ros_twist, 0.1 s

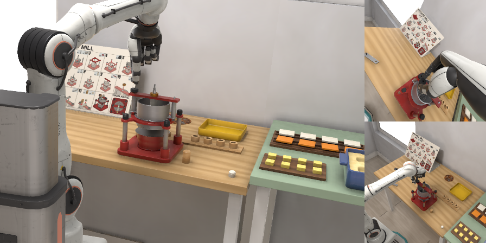R 533 -78 264, 0 0 -100, 96 29 0, 10, tips 21 43 177, 22 86 178, 10 64 89, -14 61 79, -31 60 72. Base. Camera -944 -441 596, 95 13 -30, 16 -98 8

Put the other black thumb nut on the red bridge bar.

twist: {linear: {x: 0.032, y: -0.235, z: 0.060}, angular: {x: 0.02, y: 0.01, z: -0.44}}
gripper: {position: 0.000}
thumb: {thumb_x: 0.000, thumb_y: 0.000, thumb_z: 0.000}
index: {index_x: 0.000, index_y: 0.000, index_z: 0.000}
middle: {middle_x: 0.000, middle_y: 0.000, middle_z: 0.000}
ring: {ring_x: 0.000, ring_y: 0.000, ring_z: 0.000}
little: {little_x: 0.000, little_y: 0.000, little_z: 0.000}
cmd_vel: {linear: {x: 0.000, y: 0.000}, angular: {z: 0.00}}
